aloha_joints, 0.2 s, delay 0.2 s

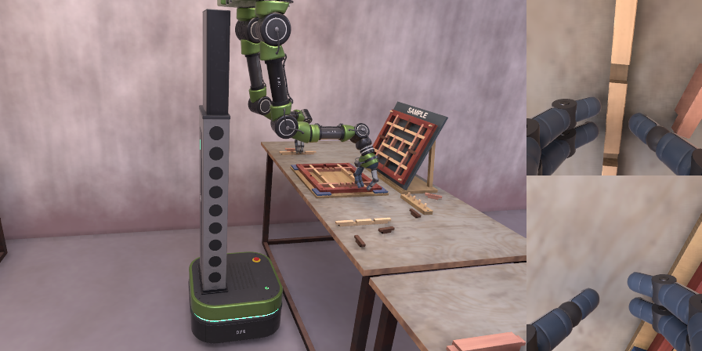R joints 2 5 85 -36 -72 -114, 529 -297 75, 0 0 -100, -46 89 0, 23, tips 0 -21 145, 12 19 147, -12 19 147. L joints 23 6 74 -39 -68 -102, 460 453 17, 0 0 -100, 1 100 0, 23, tips 0 21 145, 12 -19 146, -12 -20 147. Torso joints 774. Base. Camera -296 -1723 677, 23 91 -34, 97 -22 5
[0.404, 0.111, 1.295, -0.688, -1.180, -1.786, 0.18, 0.000, 0.021, 0.145, 0.012, -0.019, 0.146, -0.012, -0.020, 0.147, 0.031, 0.093, 1.486, -0.632, -1.258, -1.982, 0.18, 0.000, -0.021, 0.145, 0.012, 0.019, 0.147, -0.012, 0.019, 0.147, 0.774, 0.000, 0.000, 0.000]

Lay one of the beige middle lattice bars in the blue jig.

[0.405, 0.119, 1.252, -0.698, -1.152, -1.760, 0.19, 0.000, 0.021, 0.145, 0.012, -0.019, 0.146, -0.012, -0.019, 0.147, 0.031, 0.093, 1.486, -0.632, -1.258, -1.982, 0.18, 0.000, -0.021, 0.145, 0.012, 0.019, 0.147, -0.012, 0.019, 0.147, 0.774, 0.000, 0.000, 0.000]
